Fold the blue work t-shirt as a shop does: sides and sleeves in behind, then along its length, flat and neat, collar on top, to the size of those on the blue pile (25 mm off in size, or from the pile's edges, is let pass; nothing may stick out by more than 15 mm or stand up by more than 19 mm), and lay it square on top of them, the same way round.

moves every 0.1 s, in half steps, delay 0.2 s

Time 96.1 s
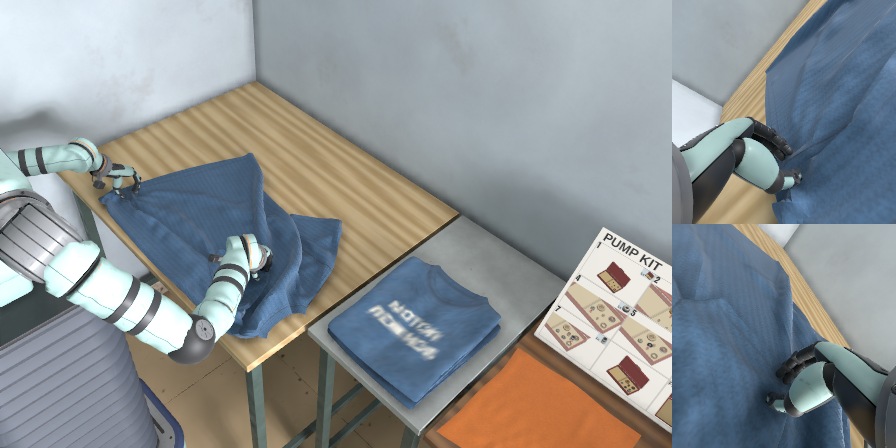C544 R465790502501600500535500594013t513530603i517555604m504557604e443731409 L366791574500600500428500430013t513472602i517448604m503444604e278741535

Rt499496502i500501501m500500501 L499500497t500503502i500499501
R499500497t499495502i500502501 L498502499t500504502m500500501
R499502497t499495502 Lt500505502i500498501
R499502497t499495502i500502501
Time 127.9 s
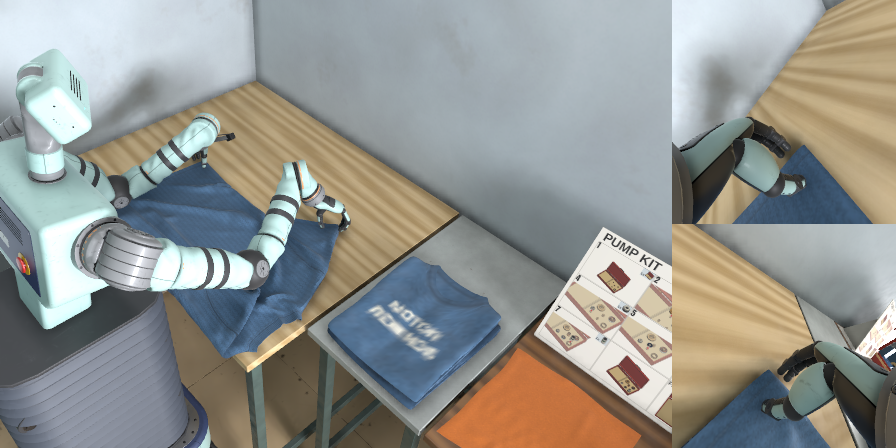C544 R510788544499600499600501498036t513515605i517564605m504563605e462757475 L411787610500600500556500417035t513485604i518436606m503437606e364772554

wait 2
Le512498488
Le523500471
Le528498465
Le529496463
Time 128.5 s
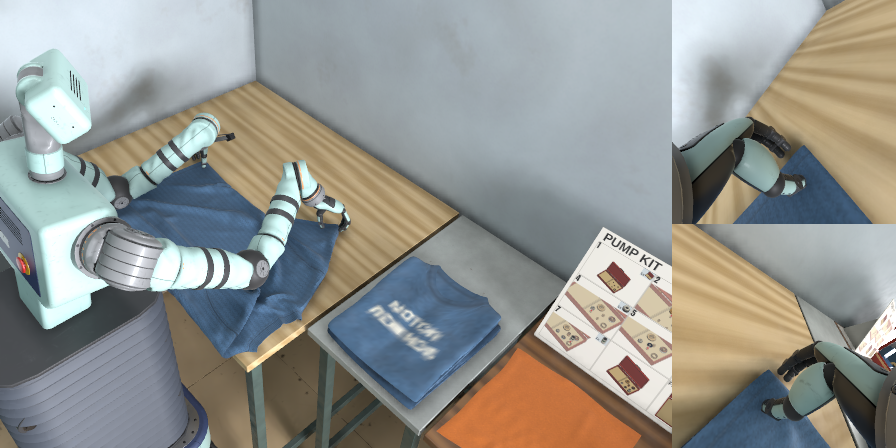C544 R510788545499600499600501498036t513515605i517564605m504563605e462757475 L410787610500600500556500417035t513485604i518436606m503437606e365772553

Le530492461
Le533490460
Le528490469
hold
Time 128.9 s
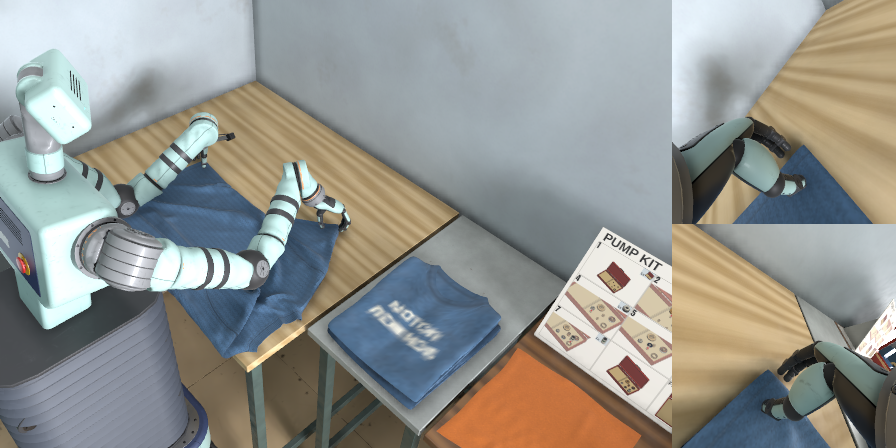C544 R510788544499600499600501498036t513515605i517564605m504563605e462757475 L410787610501600500556499417035t513485604i518436606m503437606e373771542

hold
hold
hold
L496498498500498500500
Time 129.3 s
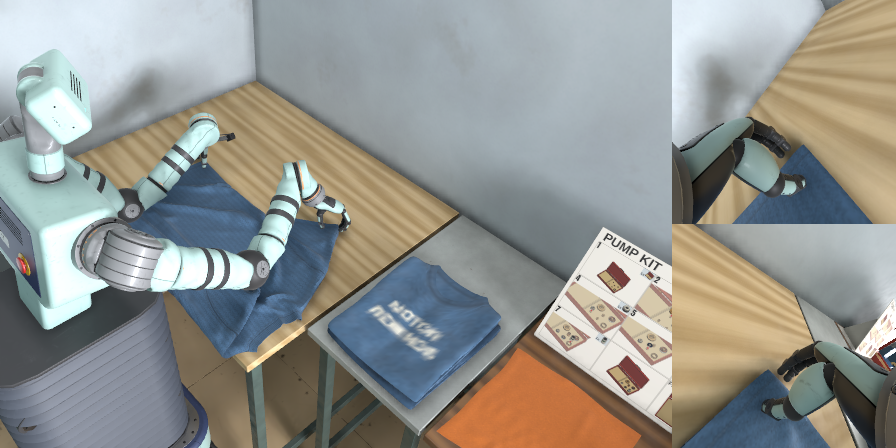C544 R510788544499600499600501498036t513515605i517564605m504563605e462757475 L411787610500600500555500417035t513485604i518436606m503437606e375771540

R498498499501500498500 L496500500
R498500499 Le492502512
R498502499 L496502500
R498502499 L495504502
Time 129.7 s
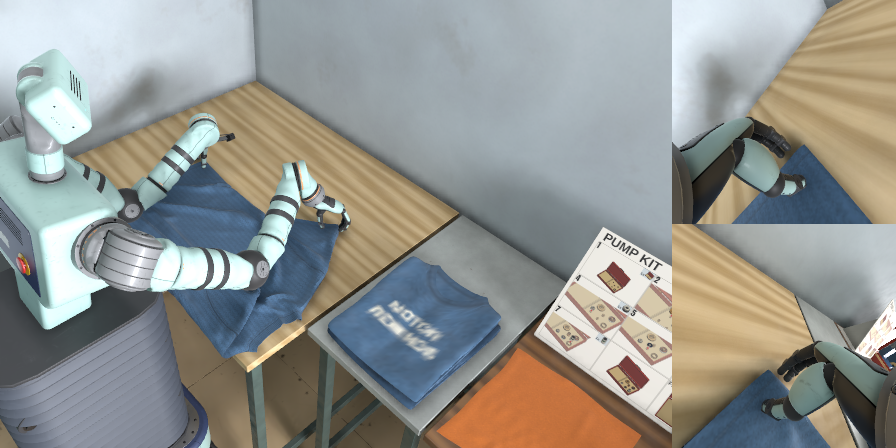C544 R510788545500600500600500498036t513515605i517564605m504563605e462757475 L410788610500600500556500417035t513485604i518436606m503437606e374771540

R498504499503500499500 L497504501e491502513
R498504499 L498504499e490502515
R496504498500500500500 L498504499e492502512
R496504498 L498506499e493502510
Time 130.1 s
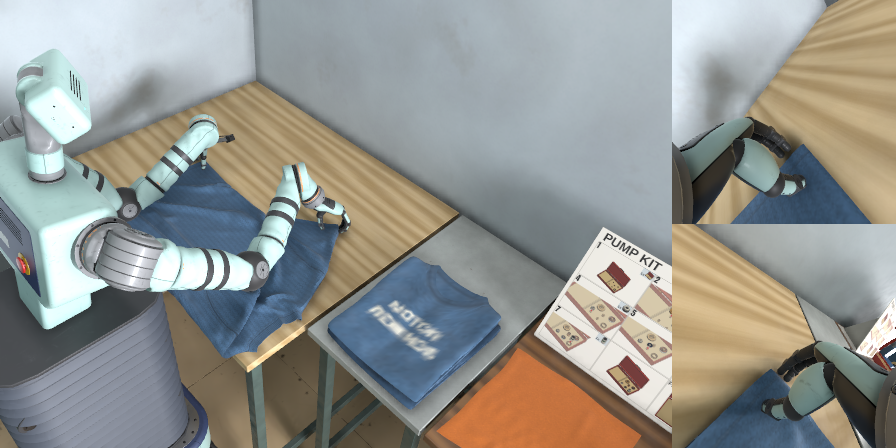C544 R510790545500600501600500498036t513515605i517564605m504563605e461757474 L410789610500600500556500417035t513485604i518436606m503437606e372772542

R498504499 L498506499e493502510
R498502499 L498504499e493502510
R498504499 L498506499e493502510
R500498500 L500498500t500501500e502498501
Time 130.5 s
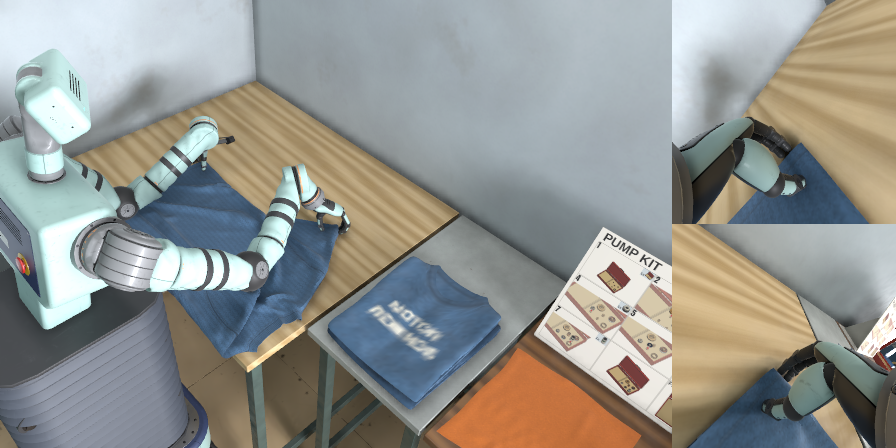C544 R510790545500600501600500498036t513515605i517564605m504563605e461757474 L410790610500600500556500417035t513484604i518436606m503437606e370773544

hold
hold
hold
hold
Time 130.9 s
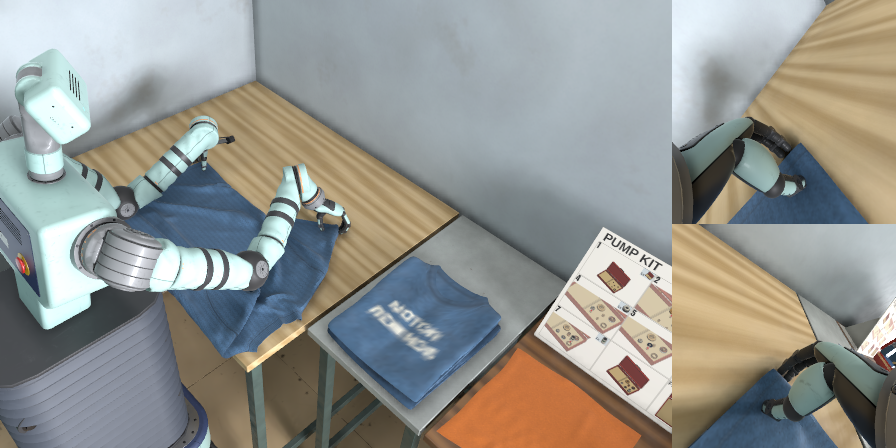C544 R510790545500600500600500498036t512515605i517564605m504563605e461757475 L410790610500600500556500417036t512485604i518436606m503437606e371772544

hold
L498498499
Rt501501500 L496500498t500501501
R496500498
R496502498 L498500499
L500502500
hold
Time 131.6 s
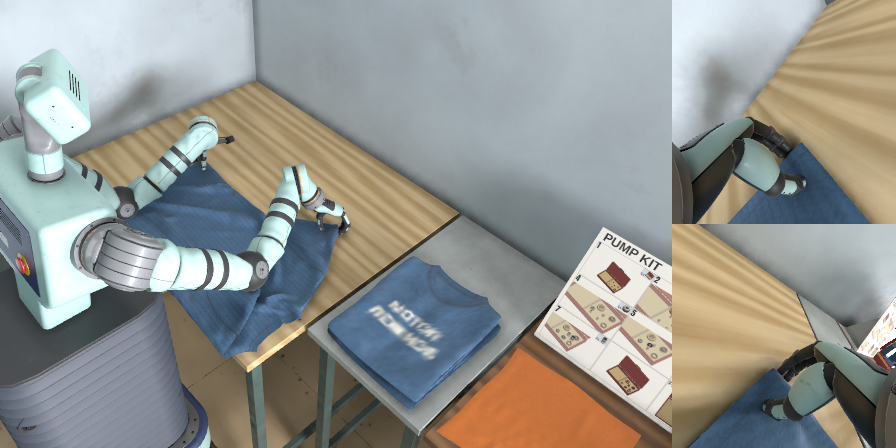C544 R510790545500600501600500498036t513515604i517564605m504563605e461757474 L410790610501600500556500417036t513485605i518436606m503437606e370773543

Rt500502500i500498500m500498500 Lt499499500i500501500m500501500
Rt500506499i500496500 L499502497i500502500
R496502498t501513497i500492498m500496499 L500502496t500497500i500503500m500503500
R494502499t502521495i500488497m500494498 L502502496t500495499i500504499m500502499
Rt502519495i500488497m500493498 L502502496t499498500i500503500m500502500
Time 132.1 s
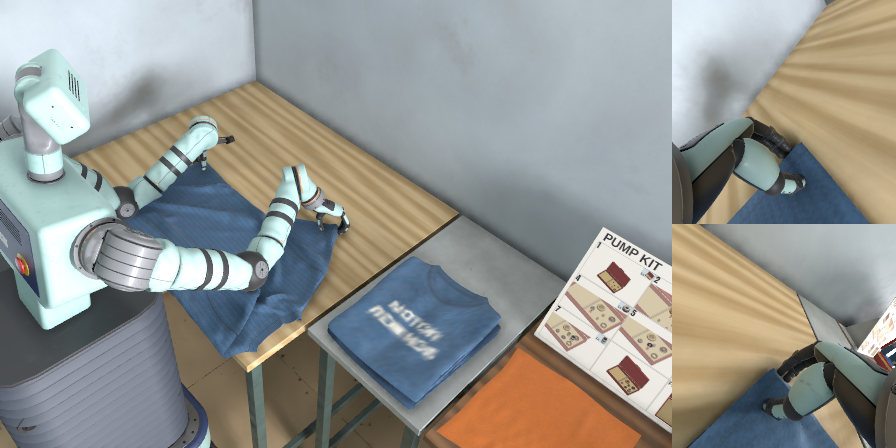C544 R509791545500600501600500498029t513519604i517560605m504561605e461757474 L410790610501600500556500417033t513483605i518438606m503438606e371772543

R496498498t501513496m500494499 L500502496t500496499i500503499
R494498499t500508498i500494499m500495500 L499500497t501489498i500507499m500504499
R494498499m500496500 L499500497t502482495i500512497m500507498
R494498499t500505499i500495499m500496500 L500502496t502481495i500512497m500507498
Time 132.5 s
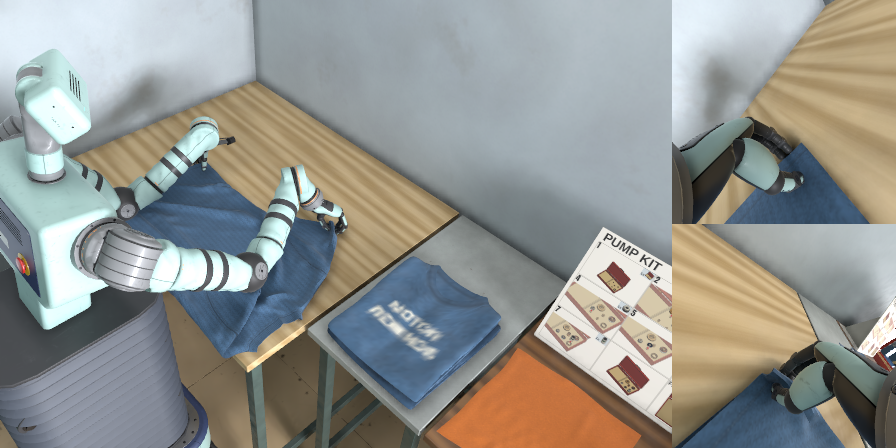C544 R509791545500600500600500498004t514535600i518550603m504554603e461758474 L411790609501600500556500417024t513479604i518443605m503440605e371772543

R494500499t500506499i500494499 L500500496t501486495i500510497m500506498
R494500499m500496499 L500498496t500492497m500505499
R494502499t500507498i499492498 L502500496t500494498i499506499m500504500
R494502499t500508497m500495499 L502500496t500493498m500503500
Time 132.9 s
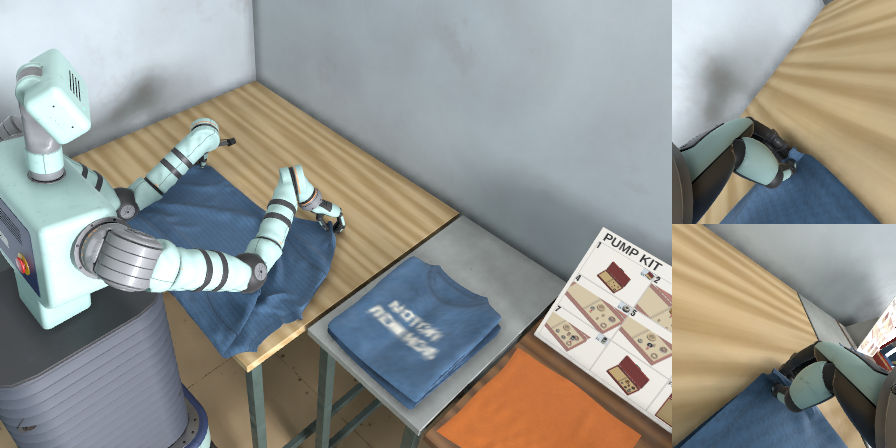C544 R508791545500600500600500498002t514536601i518550604m504552604e460758474 L411791609500600500556500417002t514464600i518452603m503447603e371773542

R492502498t500509496i499490497 L502500496i499507498m500503500
R494504499 L502502496t501491497i500508497m500504499
R494504499t501510496i500489497m500496499 L503502495i500509497m500504499
R493504501 L503502495t501490496m500504499
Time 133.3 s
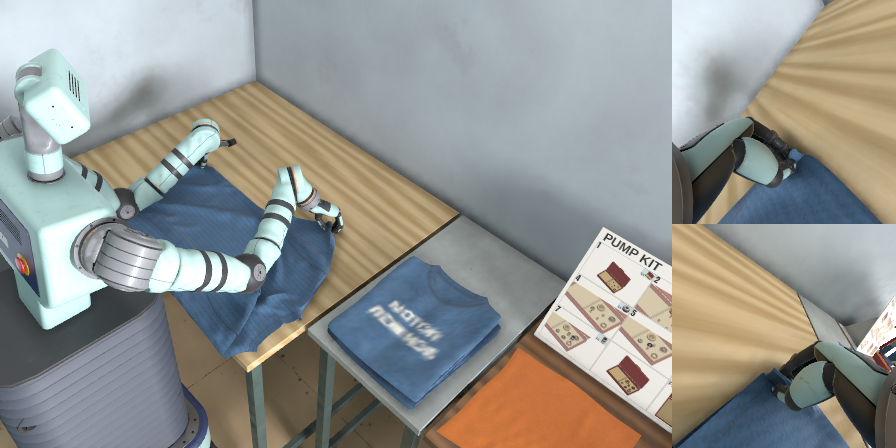C544 R507791545501600501600499498001t514536601i517550604m503550604e460759474 L411791608500600501556500417000t514464601i517452604m503450604e371773542

R493504501i500489496m500495498 L503504495
R491504500t501511495i500489496 Li500510497m500504499
L502502496
R493504501 L503502495t501489496
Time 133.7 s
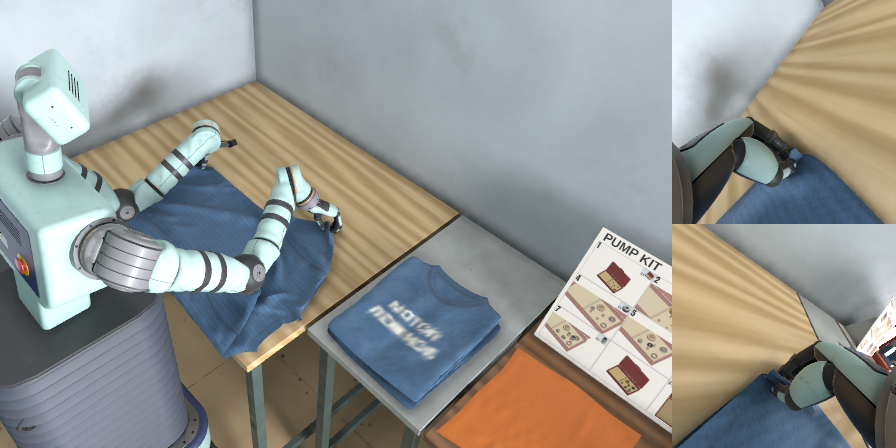C544 R506791545501600501600499498001t514536602i518550604m503549604e459759474 L412791607500600501556500417000t514464601i517452604m503451604e371772541

Rt500512495i499489496 Li499510496m501504498
L501504498t501488495i499511496
hold
Lm500504499
hold
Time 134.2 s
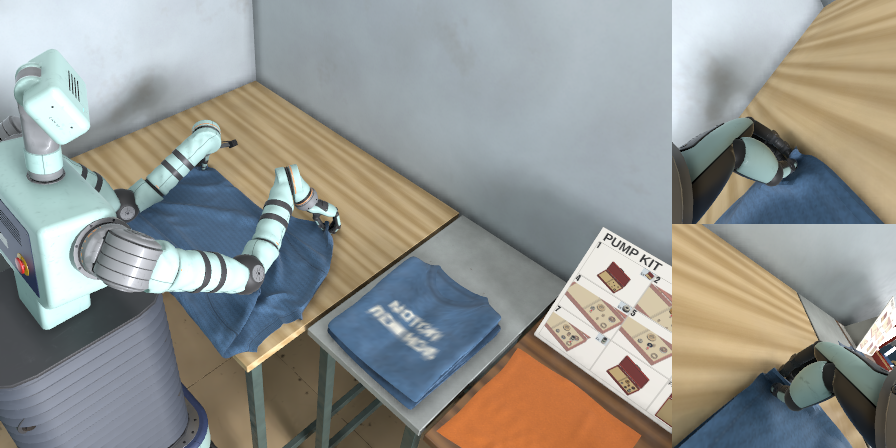C544 R506791545501600501600499498001t514536602i517550605m503549604e459760474 L412791607500600501556500417000t514464602i518453604m504452604e372772541

hold
Lt500487495
Lm500505498
hold
Rm501495498 Li499512495
hold
Lt501487494
hold
Ri500488496
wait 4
R497502501 L500502500
R499500502500498500500
R501496503499498497500 L498498504e494500513
R504492502499496497500 L497496505e493500519
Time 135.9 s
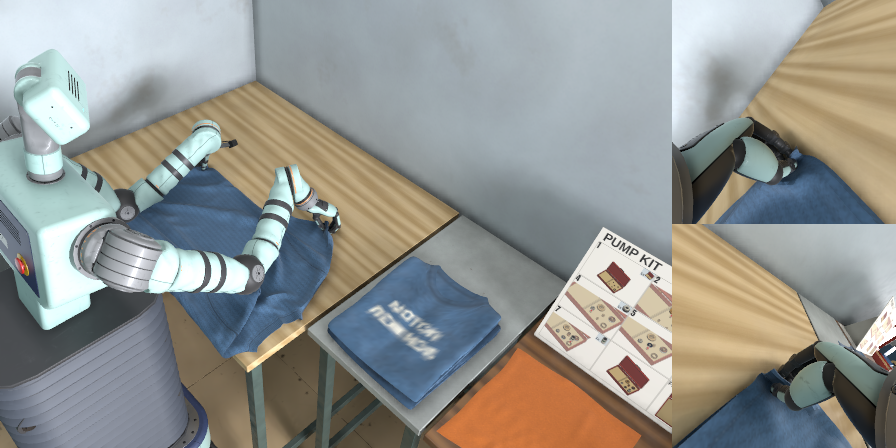C544 R506791545501600501600499498001t514535602i518549605m504549604e459760474 L412791607500600501556500417000t514464602i518452605m503453604e372772541

R505486504500496496500 L496492507499502502500e495498515
R505482503500496496500t500513495m500495498 L495486506e497496516
R507482504499494493500 L495484506500502500500e496496518
R509486504500492491500 L496484509500504500500e497494521
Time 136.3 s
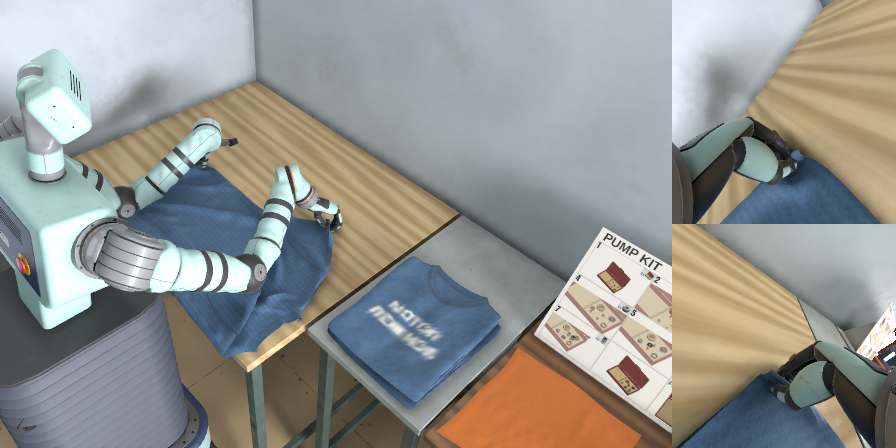C544 R507789546503600500600497501001t514535602i518549605m504549604e460759474 L412790608499600500556500417000t515464602i518452605m503453604e371772543

R511490505502492492500i499488495m500494498 L496486513e496494522
R512492508501490494500 L497490516498504499500e495494524
R512494508500490491500 L495490520498506499500e491494527
R512494508503490490500t501514494 L494490522500506500500e489494528
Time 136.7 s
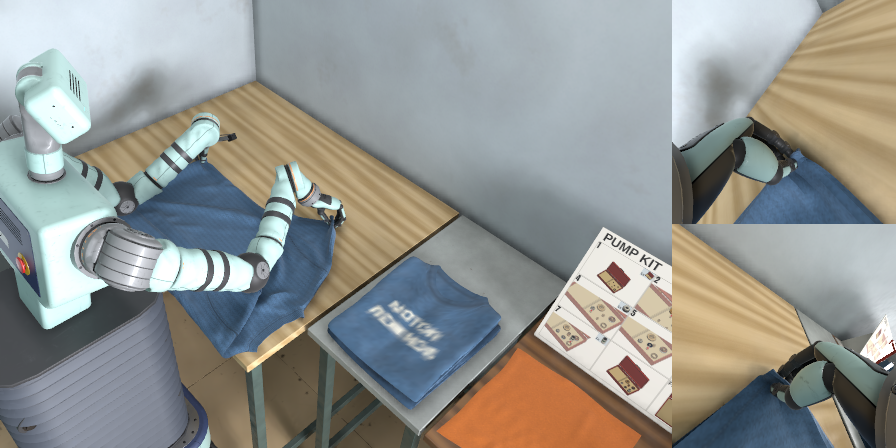C544 R510787548510600501599490508001t514535602i518550605m503549605e462757473 L411787611499600500553500415000t515464602i518452605m503454604e369772548

R513494509503488490500 L493492523500506500500
R513494509503488490500 L495492524501508498500
R514494512503488490500 L496494527501508498500
R514496512501488489500 L497496528500508500500
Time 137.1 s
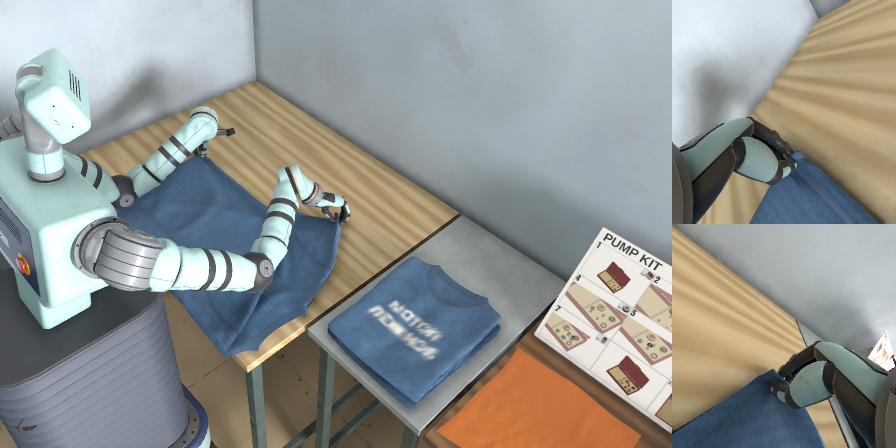C544 R514786550517598503597483516001t515535602i517550605m503548605e465755472 L410786617500600499549500413000t515464602i518452605m503454604e367770554

R516496512501488489500 L501496525500508500500
R515496514503488490500 L505496522500506500500
R517498515505488489500 L507496521501506498500
R517498515505490489500t500514494 L510496521501506498500
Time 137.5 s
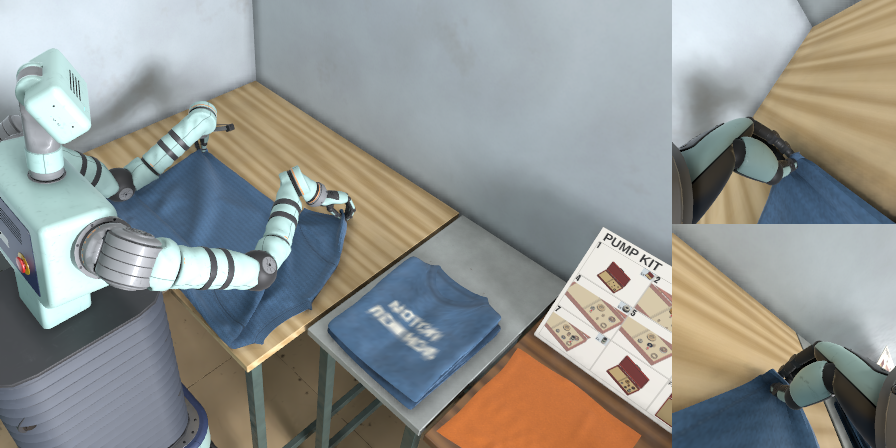C544 R517786553523597505594476524001t515535602i517550605m503548605e466753472 L411785622499600499544500410000t515464602i518452605m503454604e366769558

R517498515505492489500i500487495 L510496521500506500500
R517498515505492489500 L511498519500506500500
R517496515504492488500i499487495 L509498518
R515496514504492488500 L510498516501504498500
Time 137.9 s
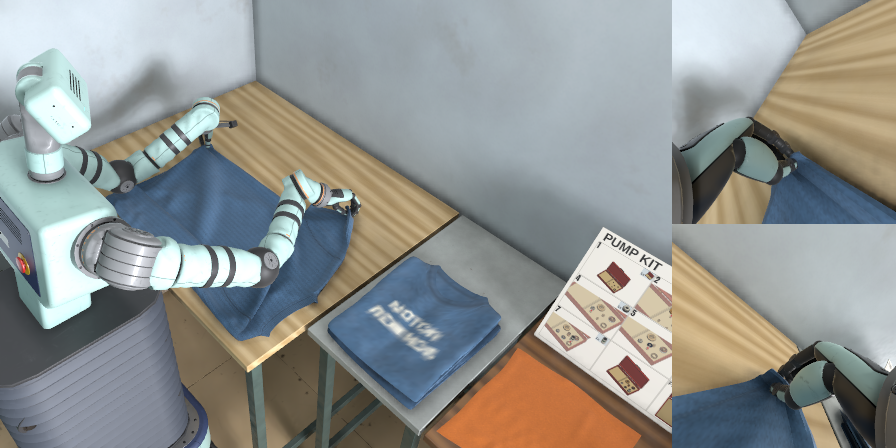C544 R522786557531595511590468530001t515535602i518550605m503548605e468751472 L413785627499600499540499408000t515464602i518452605m503454604e366766562

R514498513504492491500 L511498514501506498500
R512498512504492493500 L508498511
R511498510504494493500 L509498509500502500500e500484518
R510498507503496495500 L509498509500504500500
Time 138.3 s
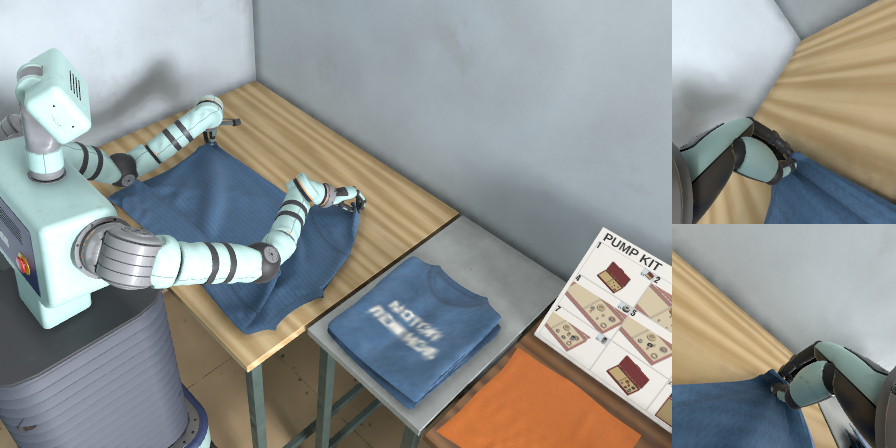C544 R526786561537592515585460534001t515536602i517550605m503548605e468749474 L416786631500600499537500407000t515464602i518452605m503454604e366763566

R507498508502496496500 L505498507
R505498507502496496500 L505496504501502498500
R504496502502498496500 L504496502
R500496500 L502498501
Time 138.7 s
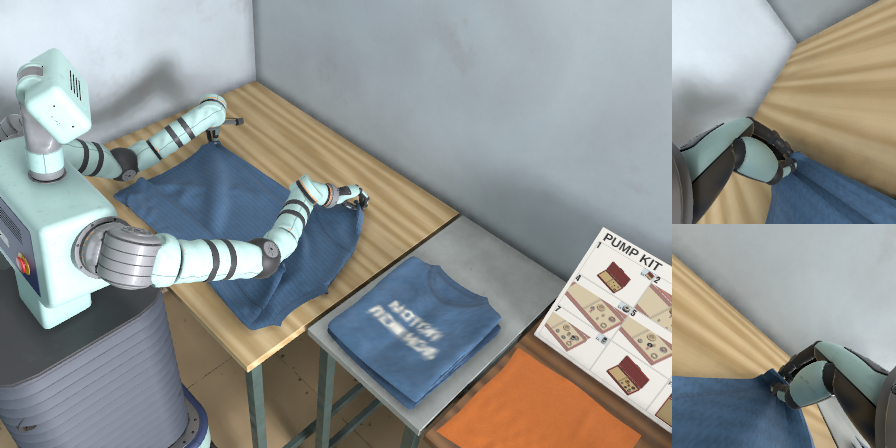C544 R528787563540590518582456536001t515536602i517550605m503548605e468748476 L418786633499600499535500406000t515464602i518452605m503454604e366761569

hold
hold
R499496497 L499496497
hold
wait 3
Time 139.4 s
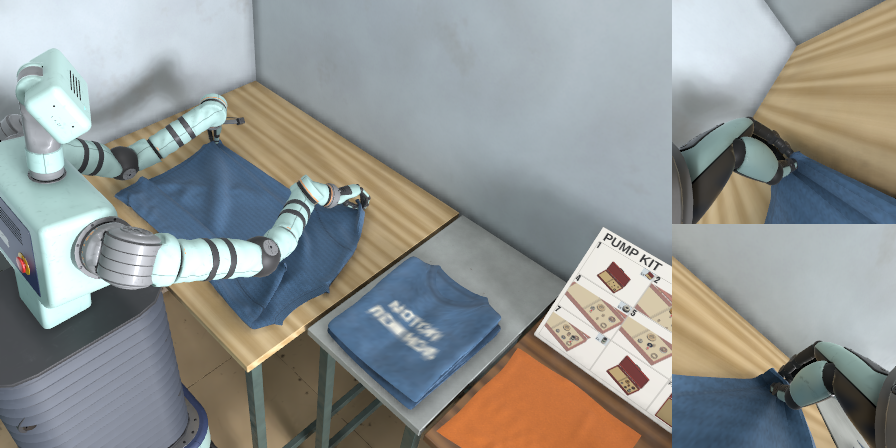C544 R529787564541589518582455537001t515536602i517550605m503548604e468747477 L419786633500600500535500406000t515464602i518452605m503454604e367760569

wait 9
R497492496 L496494498
R495484493 L497492496
R492474489499500502500 L496490494500502500500
R488464488497502505500 L494486490
R484454483497502505500e513490486 L492482489500502500500
R479448479496502507500e516490481 L490478488e504504491
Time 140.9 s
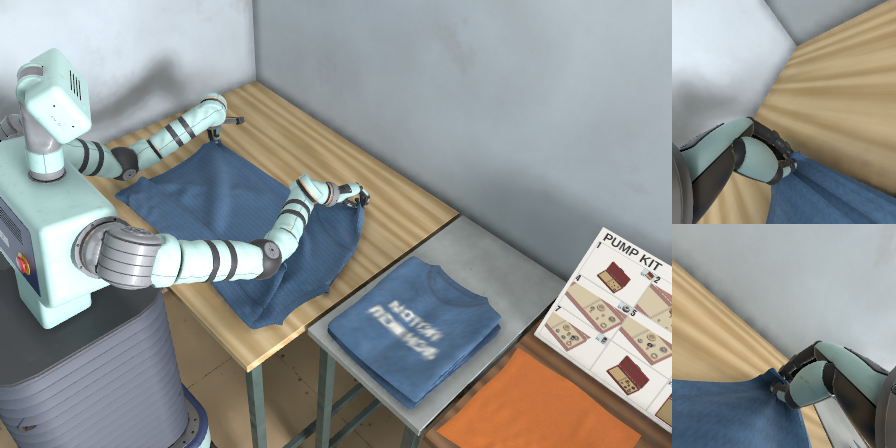C544 R528783563540590518582457537001t515536602i517550605m503548604e469748474 L418785633500600500534500406000t515464602i518452605m503454604e366761569

R473442473496502509500 L490478484500504500500
R470440470496502509500 L490478484
R467440468496502509500 L488478483502502501500
R464442464495504511500 L485480481502504501500
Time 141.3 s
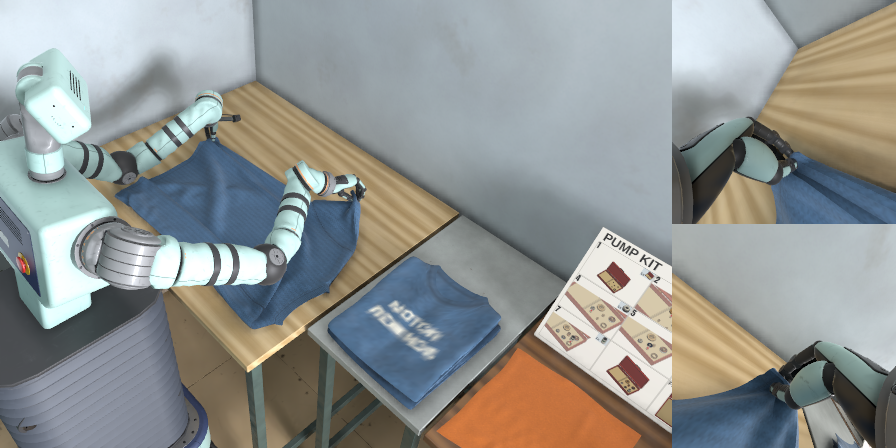C544 R523772558534593515585462536001t515536602i517550605m503548604e472747468 L416781630500600500532500405000t515464602i518452605m503454604e367763566

R461446461494504513500 L483480480
R458450459494504513500e501504494 L483482480499502502500
R456456458494504513500e497506496 L486484480
R458460459494506513500e492512503 L485484481500502500500
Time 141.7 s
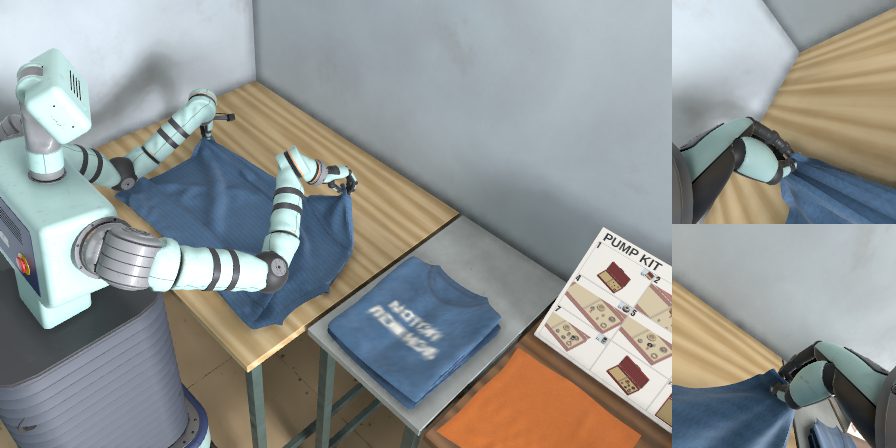C544 R515760550527596511589471536001t515535603i517550605m503548604e473749465 L413777626500600500530500405000t515464602i518452605m503454604e366766563

R458466459494506513500 L485486481
R460472463495504511500 L484490483500502500500
R466478470496502509500 L486492487
R470484474496502507500 L488494488499502502500
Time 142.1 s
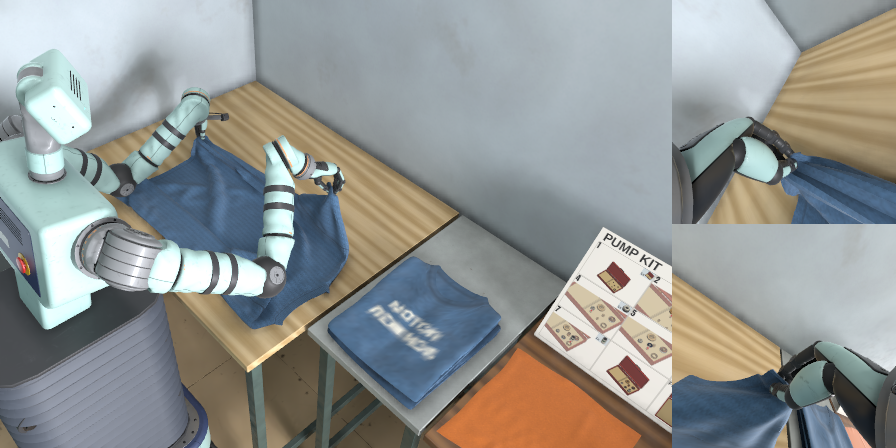C544 R505752540519598507592480534001t515535603i517550605m503548604e470753465 L410774622500600500529500404000t515464602i518452605m503454604e366769559

R478490480497502505500m500495498 L492494489
R486492488498502504500
hold
R496496498 L498496499
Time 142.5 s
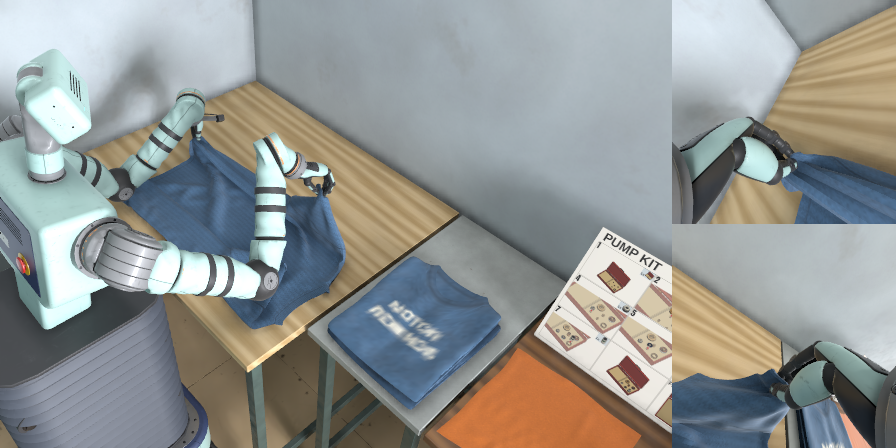C544 R500750536514599506593484533001t515535603i517549605m503548604e467756467 L408774620500600500527500404000t515464602i518452605m503454604e365770558

hold
hold
hold
R498498499
Re504492495 L498500499
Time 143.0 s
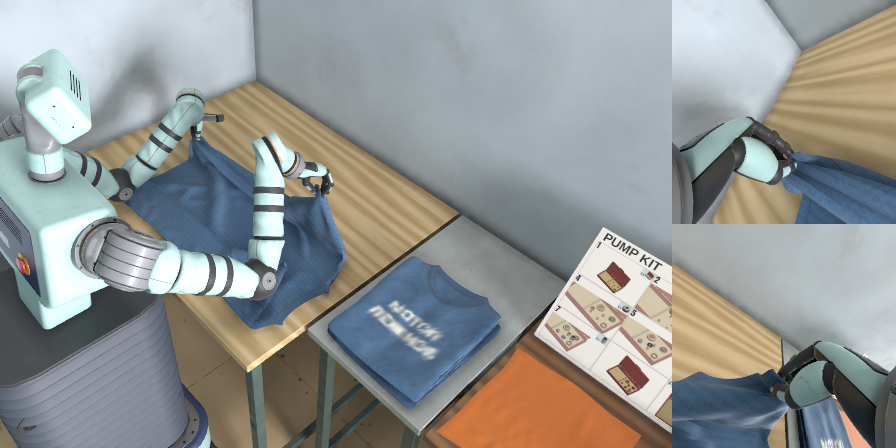C544 R500749535514599505593485533001t515535603i517549605m503547605e467756468 L408773620499600500527500404000t515464602i518452605m503454604e366769558

R496498498e503486490 Le489490504
R496498498499500502500e501480485 Le485482504
R497500496e501472480 L497498496e481476502
Re500468478 Le479470503
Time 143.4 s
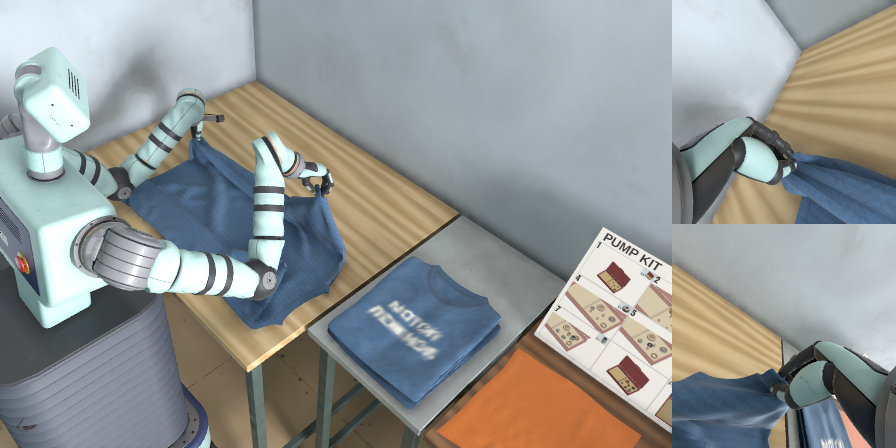C544 R500750535514599505593486533001t515535603i517549605m503547605e467755467 L408774620499600500527500404000t515464602i518452605m503454604e365769558

Re498464477 Le477466502
Re496462476 Le477462502
Re495460478 Le477458502
Re495458479 Le479456503
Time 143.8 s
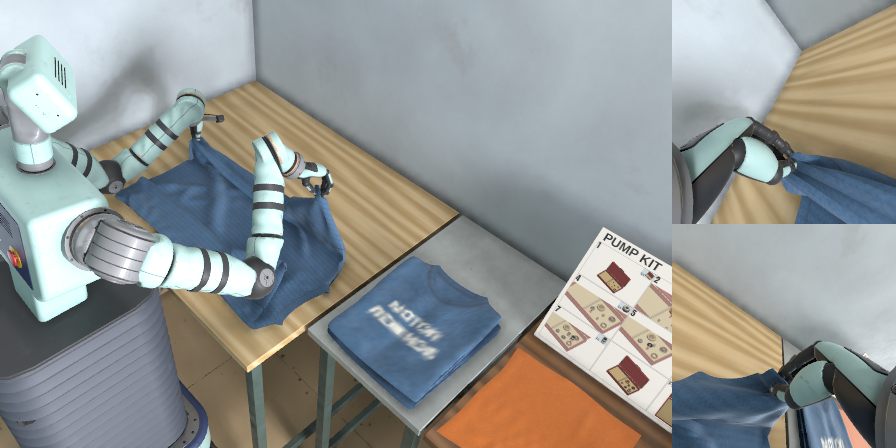C544 R500750535513599504594486533001t515535603i517549605m503547605e466747461 L408774620499600500527500404000t515464602i518452605m503454604e359760558

R498498499e494458481 Le480456504
Re493460483 Le483456503
Re494460486 Le486456502
R498496499e493462488 L498496499e488458501
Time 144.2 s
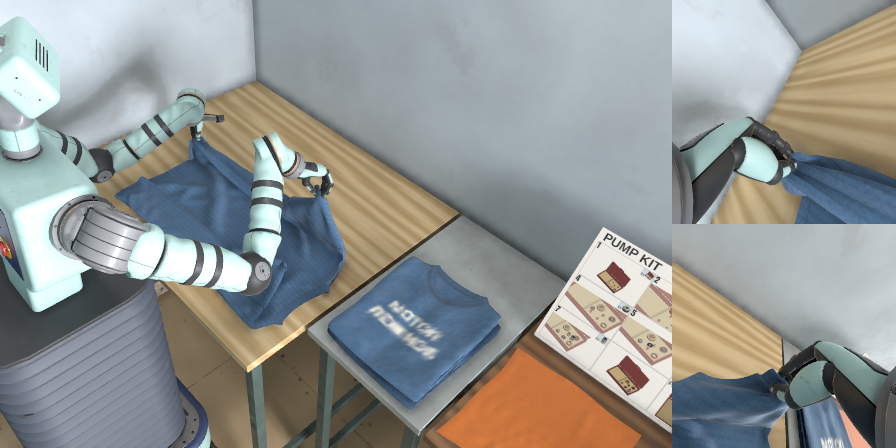C544 R500750535513599504594486533001t515535603i517549605m503547605e464738456 L408774620499600500528500404000t515464602i518452605m503454604e354751558

R499496497e494468490 Le490462502
Re495474493 Le492468503
R498494499e495480496 L498496499e496476503
Re498484499 L498494499e499482502
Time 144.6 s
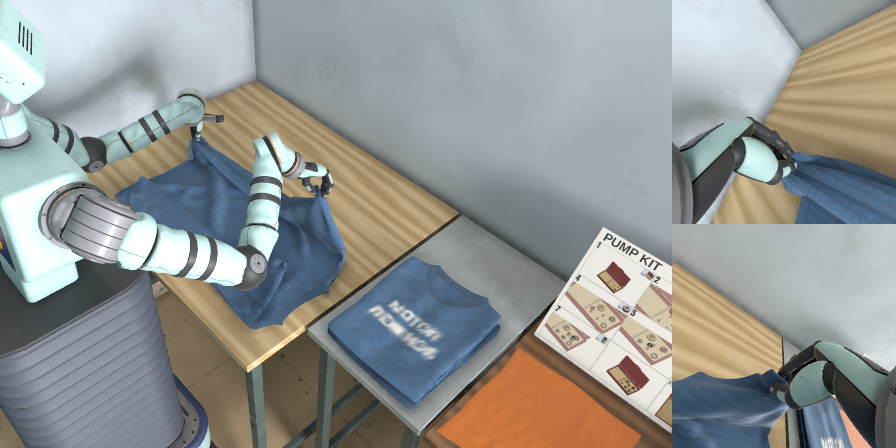C544 R500750535513599504594486533001t515535603i517549605m503547605e463731454 L408774620499600500527500404000t515464602i518452605m503454604e352743558

Le500488500
hold
R499496497501500498500
hold
